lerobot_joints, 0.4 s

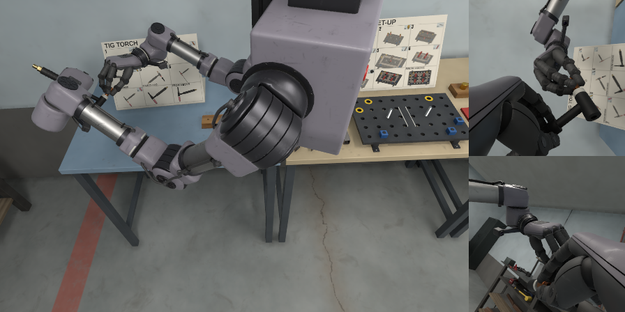R joints 34 -1 81 81 -73 -58, 628 -14 1211, 20 78 -60, 26 54 80, 4, tips 15 36 124, 21 55 126, 5 57 125, -12 43 56, -28 40 51. L joints 38 -6 89 54 -77 -92, 683 42 1245, 71 -37 -60, 16 91 -38, 14, tips 16 -30 124, 22 -60 125, 5 -60 125, -12 -59 122, -30 -55 109. Torso joints 642. Base. Camera -70 531 1803, 29 -56 -78, -92 -38 -7
{"right_j1.pos": 33.8, "right_j2.pos": -0.8, "right_j3.pos": 81.5, "right_j4.pos": 81.1, "right_j5.pos": -73.0, "right_j6.pos": -58.1, "right_grip.pos": 5, "right_thumb_x.pos": 14.8, "right_thumb_y.pos": 36.3, "right_thumb_z.pos": 124.5, "right_index_x.pos": 21.1, "right_index_y.pos": 54.7, "right_index_z.pos": 125.8, "right_middle_x.pos": 5.0, "right_middle_y.pos": 56.6, "right_middle_z.pos": 125.2, "right_ring_x.pos": -11.8, "right_ring_y.pos": 43.3, "right_ring_z.pos": 55.5, "right_little_x.pos": -27.7, "right_little_y.pos": 39.9, "right_little_z.pos": 50.5, "left_j1.pos": 37.9, "left_j2.pos": -6.3, "left_j3.pos": 89.3, "left_j4.pos": 54.0, "left_j5.pos": -76.8, "left_j6.pos": -92.3, "left_grip.pos": 15, "left_thumb_x.pos": 15.7, "left_thumb_y.pos": -30.5, "left_thumb_z.pos": 123.8, "left_index_x.pos": 21.6, "left_index_y.pos": -60.0, "left_index_z.pos": 125.4, "left_middle_x.pos": 5.0, "left_middle_y.pos": -59.6, "left_middle_z.pos": 125.2, "left_ring_x.pos": -11.9, "left_ring_y.pos": -59.3, "left_ring_z.pos": 121.5, "left_little_x.pos": -29.8, "left_little_y.pos": -55.1, "left_little_z.pos": 109.3, "t1.pos": 641.7, "forward.pos": 0.0, "left.pos": 0.0, "turn_left.pos": 0.0}

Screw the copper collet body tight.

{"right_j1.pos": 29.1, "right_j2.pos": -4.7, "right_j3.pos": 88.7, "right_j4.pos": 62.5, "right_j5.pos": -66.3, "right_j6.pos": -0.6, "right_grip.pos": 0, "right_thumb_x.pos": 16.7, "right_thumb_y.pos": 49.8, "right_thumb_z.pos": 120.1, "right_index_x.pos": 20.1, "right_index_y.pos": 48.7, "right_index_z.pos": 123.6, "right_middle_x.pos": 5.0, "right_middle_y.pos": 50.6, "right_middle_z.pos": 122.3, "right_ring_x.pos": -11.6, "right_ring_y.pos": 42.7, "right_ring_z.pos": 55.7, "right_little_x.pos": -27.4, "right_little_y.pos": 39.7, "right_little_z.pos": 50.7, "left_j1.pos": 38.0, "left_j2.pos": -6.4, "left_j3.pos": 89.4, "left_j4.pos": 53.9, "left_j5.pos": -76.9, "left_j6.pos": -92.2, "left_grip.pos": 0, "left_thumb_x.pos": 20.9, "left_thumb_y.pos": -69.6, "left_thumb_z.pos": 104.7, "left_index_x.pos": 19.6, "left_index_y.pos": -37.1, "left_index_z.pos": 115.2, "left_middle_x.pos": 5.0, "left_middle_y.pos": -48.1, "left_middle_z.pos": 119.8, "left_ring_x.pos": -12.8, "left_ring_y.pos": -57.1, "left_ring_z.pos": 120.8, "left_little_x.pos": -30.2, "left_little_y.pos": -55.0, "left_little_z.pos": 109.3, "t1.pos": 641.8, "forward.pos": 0.0, "left.pos": 0.0, "turn_left.pos": 0.0}
